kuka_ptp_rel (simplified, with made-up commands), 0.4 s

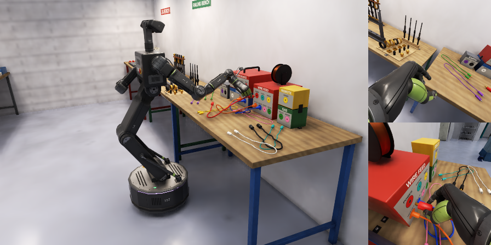R joints 45 21 -25 75 -10 -90 109, 657 -352 941, 55 2 -83, 3 -100 -1, 7, tips 16 32 124, 16 62 125, 6 45 62, -10 43 56, -22 42 51. L joints -46 5 79 125 102 -73 10, 164 442 969, 54 -61 -58, -75 -67 0, 19, tips 14 -23 124, 15 -71 125, 6 -43 74, -10 -40 66, -21 -39 59. Torso joints 448. Base. Camera -430 -1994 1457, 31 89 -34, 94 -34 -5

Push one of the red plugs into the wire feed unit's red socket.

R: PTP_REL {A1 1.64, A2 -1.00, A3 -0.21, A4 -3.40, A5 -0.47, A6 2.32, A7 0.20}
R: GRIP(0.0)
